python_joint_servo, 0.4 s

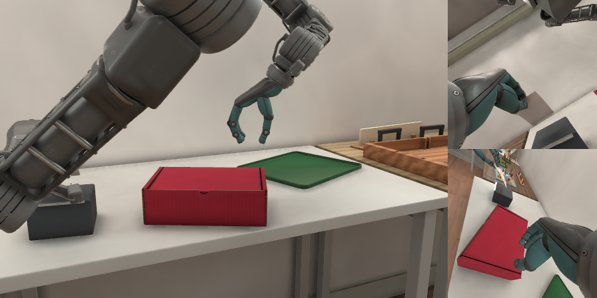R joints -49 20 -74 115 -80 -81 90, -27 9 967, 0 0 -100, 99 -15 0, 34, tips 15 22 124, 21 72 125, 4 71 125, -13 72 121. L joints -12 48 -26 79 -18 74 45, 334 236 977, 28 -84 -47, -14 45 -88, 0, tips 15 -42 124, 21 -53 125, 5 -53 125, -12 -50 121. Torso joints 568. Base. Camera -40 908 1145, 8 -97 -22, -100 -8 -1
right.servo_j([-0.862, 0.347, -1.291, 2.000, -1.393, -1.412, 1.575])
right.gripper.move(0.034)
right.move_thumb(0.015, 0.022, 0.124)
right.move_index(0.021, 0.072, 0.125)
right.move_middle(0.004, 0.071, 0.125)
right.move_ring(-0.013, 0.072, 0.121)
left.servo_j([-0.214, 0.833, -0.455, 1.381, -0.322, 1.288, 0.784])
left.gripper.move(0.000)
left.move_thumb(0.015, -0.042, 0.124)
left.move_index(0.021, -0.053, 0.125)
left.move_middle(0.005, -0.053, 0.125)
left.move_ring(-0.012, -0.050, 0.121)
torso.move(0.568)
base.move(0.000, 0.000, 0.000)

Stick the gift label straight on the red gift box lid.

left.servo_j([-0.281, 0.839, -0.463, 1.455, -0.333, 1.272, 0.741])
left.move_thumb(0.016, -0.052, 0.120)
left.move_index(0.020, -0.048, 0.123)
left.move_middle(0.004, -0.049, 0.123)
left.move_ring(-0.013, -0.050, 0.121)
